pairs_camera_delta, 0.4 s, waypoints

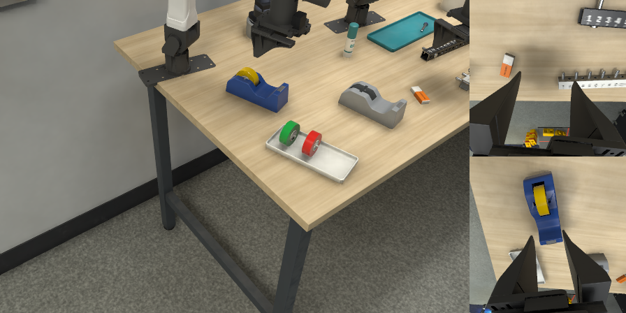R 61 -249 1100, -4 72 70, 55 -57 61, 42. L 535 -291 1200, -3 74 67, 90 -27 34, 75. Camera 724, 4 -72 -70

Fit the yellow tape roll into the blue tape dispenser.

done
